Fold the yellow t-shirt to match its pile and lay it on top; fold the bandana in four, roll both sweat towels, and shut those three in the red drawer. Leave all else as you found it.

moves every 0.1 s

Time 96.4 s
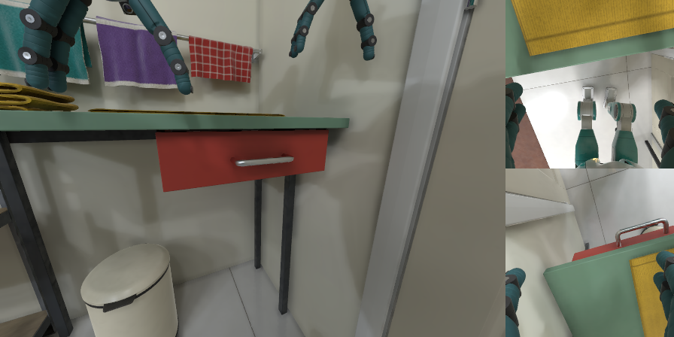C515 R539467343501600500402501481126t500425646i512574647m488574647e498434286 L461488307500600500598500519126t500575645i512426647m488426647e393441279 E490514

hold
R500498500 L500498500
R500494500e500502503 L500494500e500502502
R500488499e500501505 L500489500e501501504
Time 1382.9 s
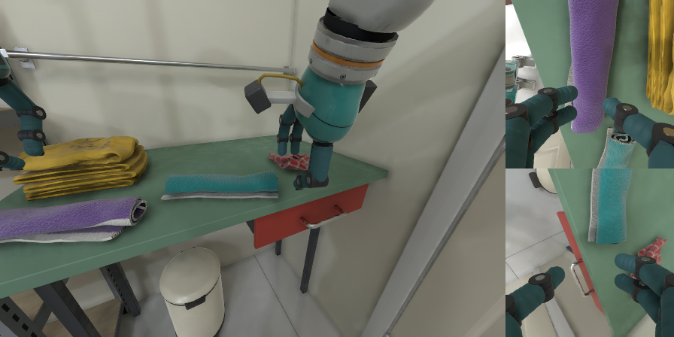C525 R519528315492585552488447584050t500466645i512533647m488533647e593450282 L422520303498600509481491598025t500522645i512480646m488480647e379439243 E500524

E496506
E478526
E454554
E436575
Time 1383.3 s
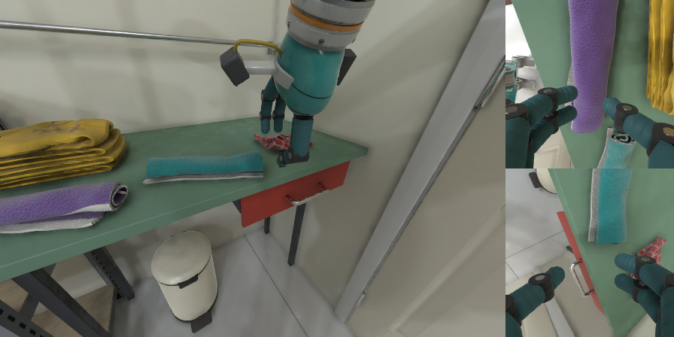C532 R509525317486585551479447582050t500466645i512533647m488533647e586447292 L414517294497600509470491595025t500522645i512480646m488480647e378436229 E493532

E436575
E454553
hold
hold
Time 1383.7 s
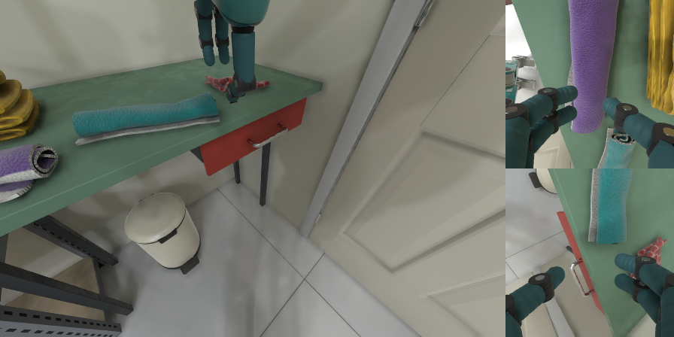C545 R492520318477585547464447577050t500466645i512533647m488533647e572443308 L403512278495600508452491587025t500522645i512480646m488480647e380431207 E482545

hold
hold
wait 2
R509510497505500502500t500503500i500497500m500497500
R518520495509500504500i500498500
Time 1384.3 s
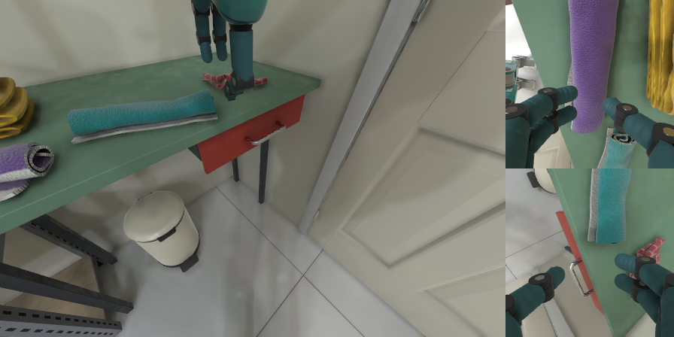C546 R493521318476583550464445575049t500467645i512532647m488532647e573444309 L403512277495600508452491587025t500522645i512480646m488480647e380431207 E482545

R521523495510500505500i500498500
R520523498510500505500t500503500i500497500m500497500
R519524501510500505500t500500501i500499500m500499500
R518525503510500505500e513528500
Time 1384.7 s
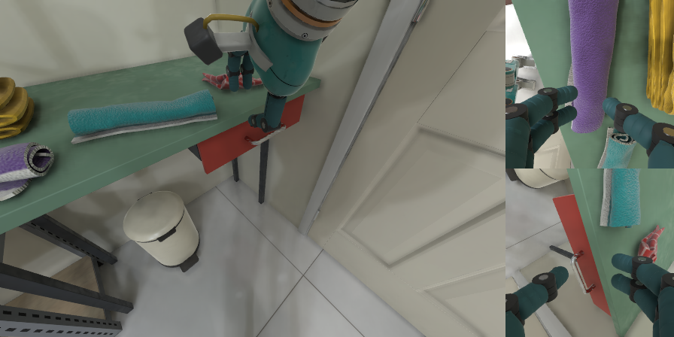C546 R502532317471573562468432566043t500470645i512530647m488529647e579455310 L403512277495600508452491587025t500522645i512480646m488480647e380431207 E482545

R516525506510500506500t500499500e513527499
R516525508510500505500
R516525508509500505500
R516524508509499505500
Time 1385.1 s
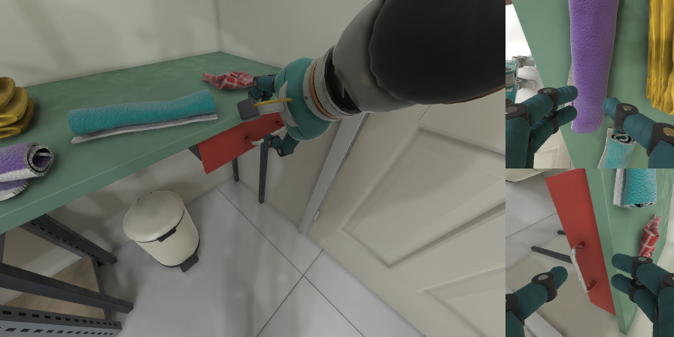C546 R509543321465561571474421555044t500469645i512530647m488529647e585468309 L403512277495600508452491587025t500522645i512480646m488480647e380431207 E482545

R517524509510499505500
R517525510510500505500e512525493
R516525509510499505500e509524493
R513523509510499505500e508524492
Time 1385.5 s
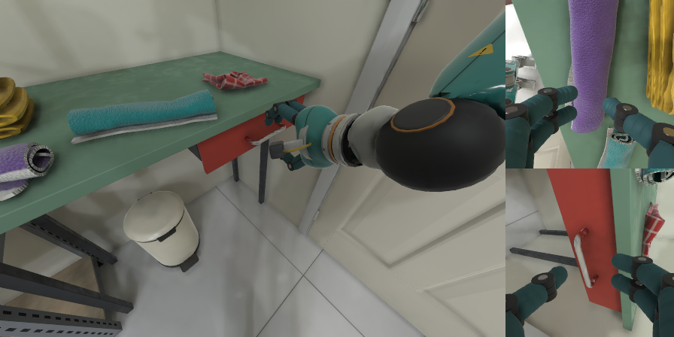C546 R516553325460547579479412542044t500469645i512530647m488529647e591479306 L403512277495600508452491587025t500522645i512480646m488480647e380431207 E482545

R511523513510499505500e506524492
R508521519510498505500e503521493
R503520522510497505500e498519495
R499515523509498505500e494517497
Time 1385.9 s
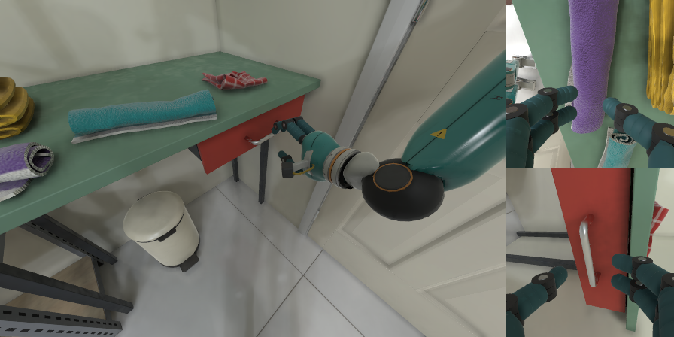C546 R520562333455531584485405527044t500469645i512530647m488529647e592489303 L403512277495600508452491587025t500522645i512480646m488480647e380431207 E482545

R498508515505499503500
R499503505
hold
hold
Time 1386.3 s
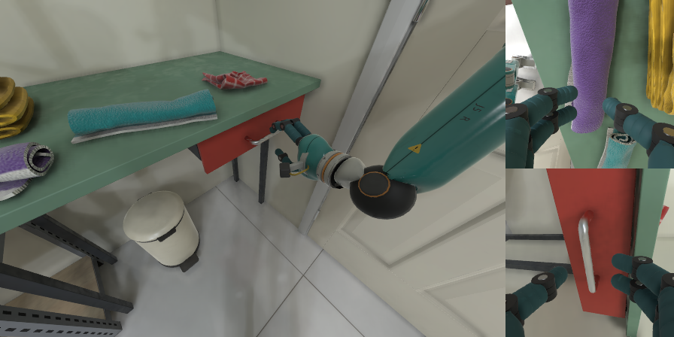C546 R519564337453526585487403523044t500469645i512530647m488529647e591491303 L403512277495600508452491587025t500522645i512480646m488480647e380431207 E482545

R497502506500500500500
R493505513500499500500
R492506515
R492505514500499500500
